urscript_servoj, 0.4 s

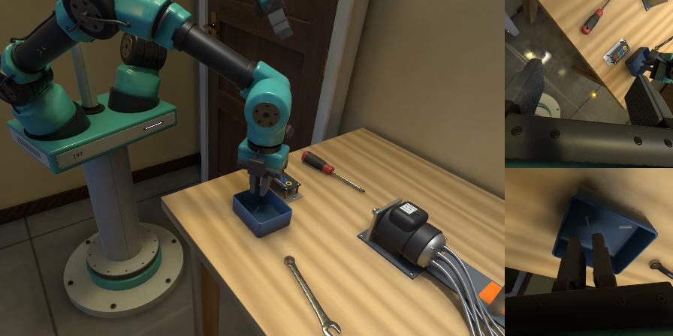R joints -18 59 67 -21 63 102, 761 -58 76, -1 1 -100, 96 29 0, 12. L joints -13 6 121 -50 28 -104, 572 260 324, 59 -4 -80, 39 -86 33, 94. Camera 1091 -557 521, -48 68 -56, 78 62 7
servoj([-0.3208, 1.0225, 1.1685, -0.3599, 1.0967, 1.7887]) # right
rq_move(223) # right
servoj([-0.2244, 0.1000, 2.1080, -0.8758, 0.4960, -1.8216]) # left
rq_move(0) # left

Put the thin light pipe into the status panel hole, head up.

servoj([-0.3037, 1.0607, 1.2048, -0.3783, 1.0234, 1.8043]) # right
